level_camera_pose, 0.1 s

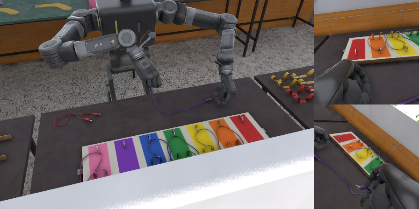R -21 603 828, 14 98 10, 57 0 -82, 0, tips 18 34 106, 19 55 108, 7 44 66, -10 41 59, -21 40 54. L 271 726 856, -42 87 -26, -52 0 86, 0, tips 17 -39 106, 19 -51 108, 7 -44 69, -10 -41 61, -21 -40 55. Base. Camera 748, -1 65 76, 100 1 0
R495651457514598510557500418000t500500500i500500500m500500500r500500500l500500500 L568682464458587474448500586000t500500500i500500500m500500500r500500500l500500500 B500500500

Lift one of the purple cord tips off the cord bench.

Rt500502499i500497498 L565681467458587474448500585000t501498499i500502499l501500500
